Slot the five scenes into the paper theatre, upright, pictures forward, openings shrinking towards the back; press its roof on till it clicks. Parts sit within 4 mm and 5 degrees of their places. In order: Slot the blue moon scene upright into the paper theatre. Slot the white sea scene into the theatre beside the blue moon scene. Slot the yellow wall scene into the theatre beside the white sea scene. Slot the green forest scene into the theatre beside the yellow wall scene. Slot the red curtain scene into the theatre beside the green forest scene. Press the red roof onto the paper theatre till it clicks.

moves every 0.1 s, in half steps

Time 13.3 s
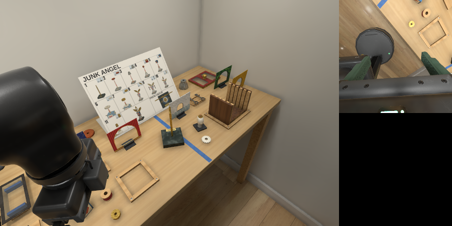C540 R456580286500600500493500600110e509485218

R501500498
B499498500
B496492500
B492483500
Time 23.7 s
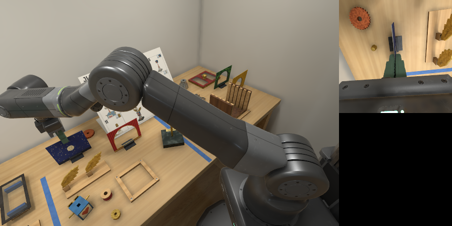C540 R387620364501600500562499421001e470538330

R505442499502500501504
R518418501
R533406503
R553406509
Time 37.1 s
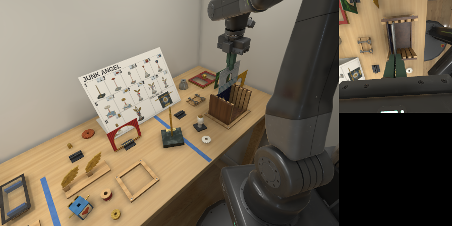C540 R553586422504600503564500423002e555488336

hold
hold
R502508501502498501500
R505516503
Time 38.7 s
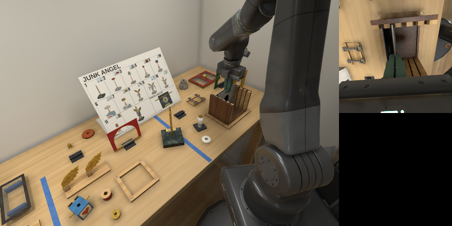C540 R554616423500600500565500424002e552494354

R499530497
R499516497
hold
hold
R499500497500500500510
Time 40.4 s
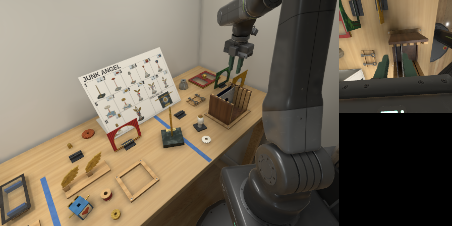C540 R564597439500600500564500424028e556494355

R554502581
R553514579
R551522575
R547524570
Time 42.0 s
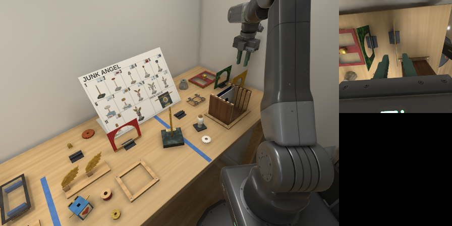C540 R581603464500600500564500423028e563509380

hold
hold
R502522504
R504546509503500499500
R502560508
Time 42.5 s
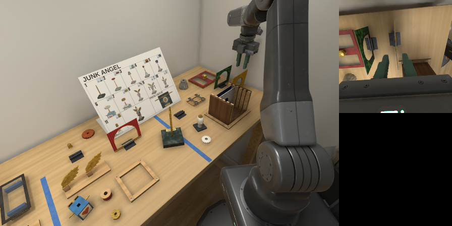C540 R581608465500600500564500423028e563511382

R500560500501500498494
R499550497
R498534496500500500500
R498516496
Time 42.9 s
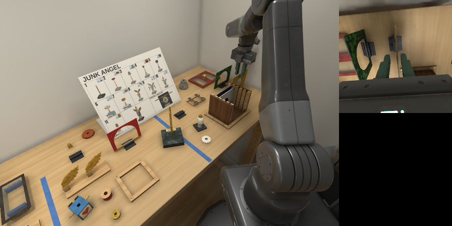C540 R582619465500600500564500423022e563515386

R498502499500500500494
R498498499
R499498497500500500494
hold
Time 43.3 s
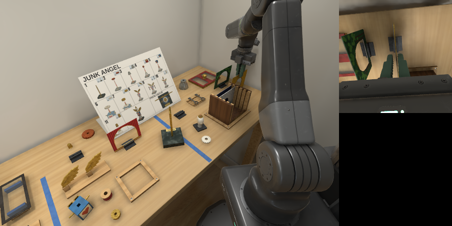C540 R582620465500600500564500423010e563515387

R499498497500500500497
hold
R498498499500500500497
hold
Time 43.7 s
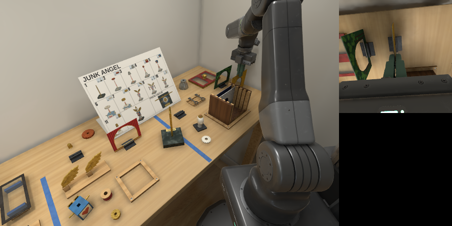C540 R582620465500600500564500423002e563515387

hold
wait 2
R498498496503500499504
hold
R499498497500500500500
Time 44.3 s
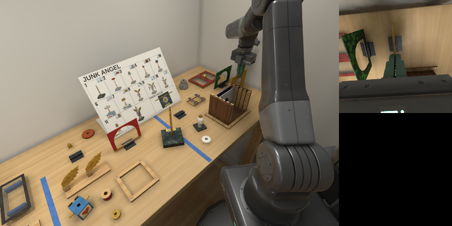C540 R581620465500600501564501423002e563515386

hold
hold
hold
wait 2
R497474498
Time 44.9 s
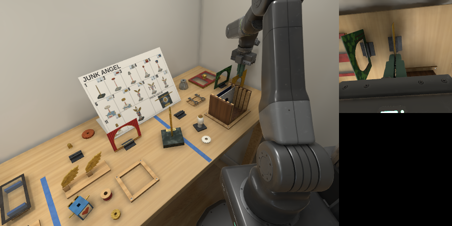C540 R582620465500600501564500423002e563515386

R495448497
R489426491
R479416485
R463412476501500498500
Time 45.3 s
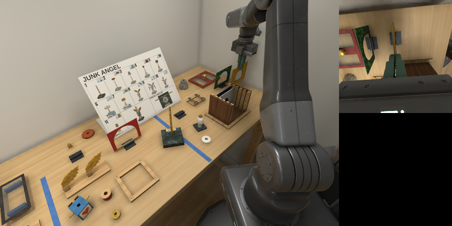C540 R579605464500600501564500424002e562509380

R452416464502500497500
R447426452502500497500
R447438440501500498500
R450452428501500498500
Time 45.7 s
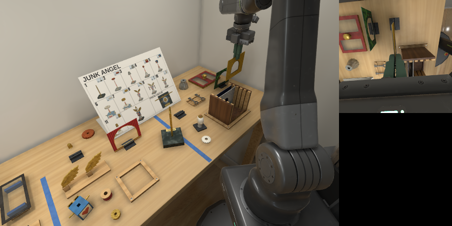C540 R568589454502600502564500423002e557499366

R453466416502500497500
R460480406
R468490402501500498500
R475498406
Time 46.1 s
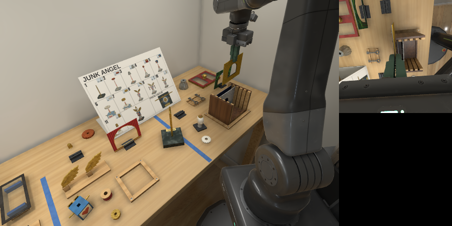C540 R560584434504600504564500423002e555490346

R478502412
R482504429
R489504449
R493502473
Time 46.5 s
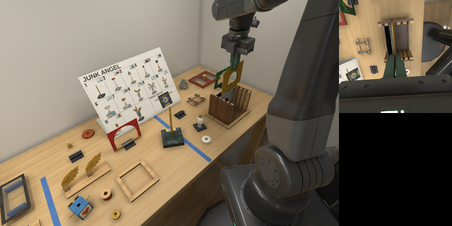C540 R556585419505600504564500424002e556487333

R499500490
hold
hold
R503502499
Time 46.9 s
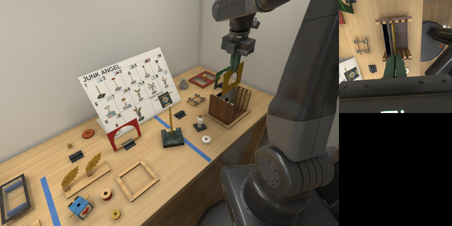C540 R556585418504600504564500423002e556487332

R506504501501498498500
R506508501
R502514501
R498518499
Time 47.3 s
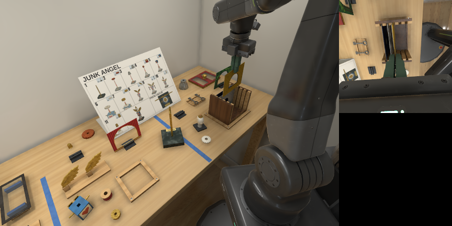C540 R557587419505600504565500424002e556487334

R498518496
R498514496
R496512495
R498518496499500502500
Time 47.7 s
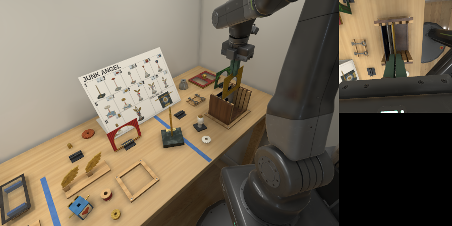C540 R557591418505600504565500424002e556487335

R503526499497500505500
R505546503496500507500
R505564503494500506500
R503578502
